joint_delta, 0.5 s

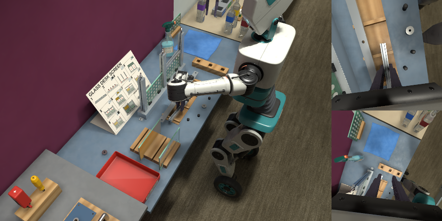R joints 119 53 -93 95 -70 108 -60, 440 -291 1118, 0 0 -100, -97 -25 0, 39. L joints 93 41 -125 112 78 -59 -22, 388 195 762, 1 0 -100, -99 10 -1, 18. Torso joints 352. Base. Camera -96 1227 2108, 31 -56 -77, -87 -48 -1

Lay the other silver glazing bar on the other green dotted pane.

R501499501499501502500500 L588491560433652414408482 T499
